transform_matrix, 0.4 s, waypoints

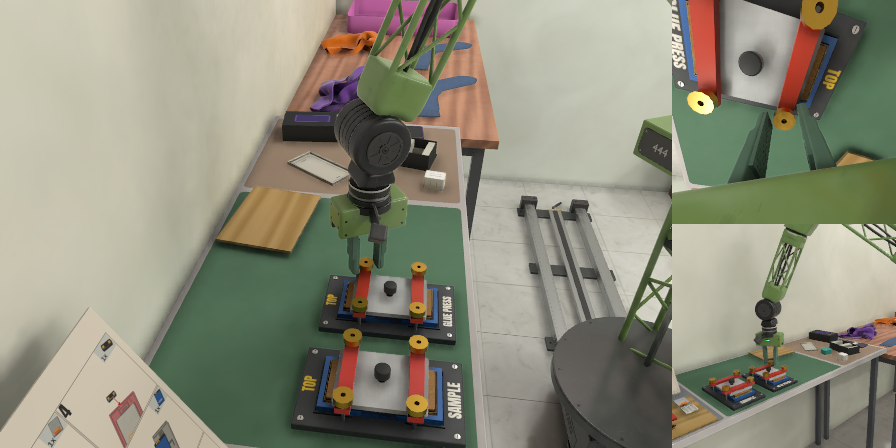R 833 -11 865, 0 0 -100, 100 2 0, 33. Base. Camera 1140 674 1470, -29 -77 -57, -94 34 0
matrix: -0.020 1.000 0.000 0.833 1.000 0.020 -0.004 -0.011 -0.004 0.000 -1.000 0.865; gripper: 0.033
base: 0.000 0.000 0.000

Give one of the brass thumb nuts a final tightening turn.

matrix: -0.046 0.999 0.000 0.812 0.999 0.046 -0.003 0.001 -0.003 0.000 -1.000 0.897
